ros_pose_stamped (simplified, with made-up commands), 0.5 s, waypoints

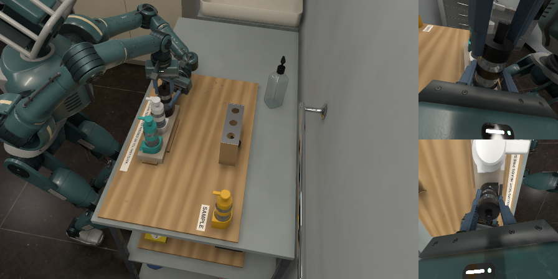R 382 119 155, 0 0 -100, -97 -22 0, 44. L 379 116 98, -28 -93 -24, -96 29 0, 48. Base. Camera 681 -761 1004, -9 63 -78, 98 18 3
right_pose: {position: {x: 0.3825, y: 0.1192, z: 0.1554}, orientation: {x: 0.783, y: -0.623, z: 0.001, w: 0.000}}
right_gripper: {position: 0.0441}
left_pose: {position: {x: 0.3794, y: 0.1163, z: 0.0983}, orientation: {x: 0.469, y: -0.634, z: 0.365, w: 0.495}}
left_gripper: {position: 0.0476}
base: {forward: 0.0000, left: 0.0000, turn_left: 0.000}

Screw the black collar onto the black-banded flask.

right_pose: {position: {x: 0.3830, y: 0.1197, z: 0.1562}, orientation: {x: 0.777, y: -0.630, z: 0.001, w: -0.003}}
right_gripper: {position: 0.0342}
left_pose: {position: {x: 0.3800, y: 0.1170, z: 0.0981}, orientation: {x: 0.475, y: -0.631, z: 0.369, w: 0.490}}
left_gripper: {position: 0.0388}
base: {forward: 0.0001, left: -0.0001, turn_left: -0.001}
